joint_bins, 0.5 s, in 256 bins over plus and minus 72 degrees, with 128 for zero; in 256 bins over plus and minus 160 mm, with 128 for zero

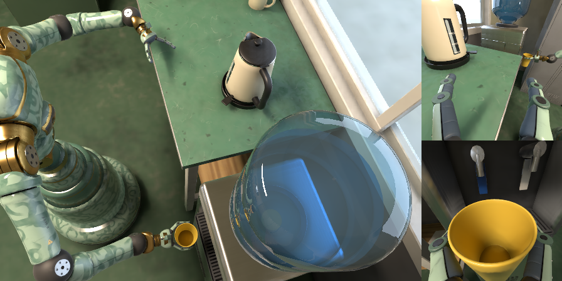R joints 11 68 -50 84 99 37 66, 419 -405 782, 98 -8 -18, -9 -100 0, 61, tips 0 -36 96, 0 35 97. L joints 34 50 -21 90 -56 55 -159, 473 178 968, 42 -89 -17, -91 -42 0, 83, tips 0 50 96, 0 -49 97. Torso joints 345. Camera 370 -518 1820, 18 37 -91, 96 -28 8

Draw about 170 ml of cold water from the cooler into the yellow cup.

134 122 128 122 126 122 127 141 128 128 128 128 128 128 128 128 128 128 128 128 128 255 128 128 128 128 128 128 128
